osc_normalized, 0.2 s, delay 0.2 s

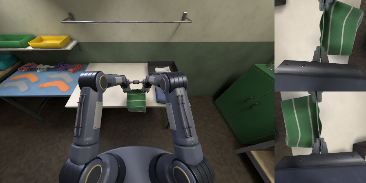R 670 -52 923, 36 23 -90, 93 2 37, 3. L 669 72 924, 37 -22 -90, -92 -1 -38, 3. Base. Head 0 49. Camera 53 0 1605, 66 0 -75, 0 -100 0

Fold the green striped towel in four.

[0.152, 0.004, -0.075, -0.003, -0.063, 0.002, 0.93, 0.151, -0.001, -0.070, 0.001, -0.063, -0.004, 0.93, 0.000, 0.000, 0.000, 0.000, 0.000]
